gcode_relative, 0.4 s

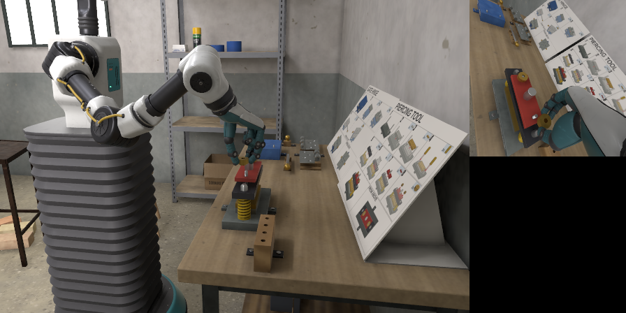R 587 -401 165, 0 0 -100, 75 66 0, 20, tips 15 30 124, 24 65 125, 6 64 125, -10 42 56, -22 42 51. Base. Camera 705 -1207 411, -16 95 -28, 99 16 -1

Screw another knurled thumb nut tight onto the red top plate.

G91 G1 X4.9 Y11.8 Z-13.2 A0.0 B0.0 C3.2 S5.2
